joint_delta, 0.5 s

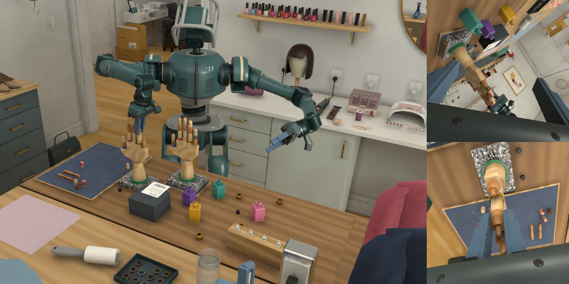R joints 114 33 -108 78 -73 100 -19, 517 -226 260, -8 -15 -99, 87 -49 1, 16. L joints 54 66 -51 80 139 -62 -123, 545 305 212, 37 -85 -38, 72 0 70, 100. Torso joints 438. Base. Camera 2016 -13 960, -89 5 -45, 4 100 3

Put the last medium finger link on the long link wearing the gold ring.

R500500500501500499501514 B500500500
